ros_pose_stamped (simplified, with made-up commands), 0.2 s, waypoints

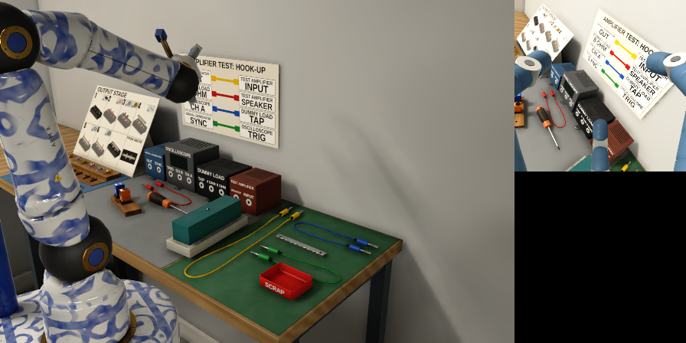R 397 309 455, 41 91 -7, 90 -42 -15, 95, tips 0 -57 147, 47 28 147, -47 28 147. Base. Camera -64 -750 631, 50 79 -35, 84 -54 -1
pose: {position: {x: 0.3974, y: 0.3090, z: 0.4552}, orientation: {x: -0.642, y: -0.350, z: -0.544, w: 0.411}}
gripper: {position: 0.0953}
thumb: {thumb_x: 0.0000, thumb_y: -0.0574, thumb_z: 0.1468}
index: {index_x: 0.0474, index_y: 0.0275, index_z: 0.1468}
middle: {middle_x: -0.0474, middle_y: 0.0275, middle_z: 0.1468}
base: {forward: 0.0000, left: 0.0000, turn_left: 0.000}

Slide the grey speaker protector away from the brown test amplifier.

pose: {position: {x: 0.3975, y: 0.3100, z: 0.4548}, orientation: {x: -0.642, y: -0.350, z: -0.544, w: 0.411}}
gripper: {position: 0.0917}
thumb: {thumb_x: 0.0000, thumb_y: -0.0570, thumb_z: 0.1469}
index: {index_x: 0.0459, index_y: 0.0260, index_z: 0.1468}
middle: {middle_x: -0.0459, middle_y: 0.0260, middle_z: 0.1468}
base: {forward: -0.0139, left: 0.0249, turn_left: 0.002}
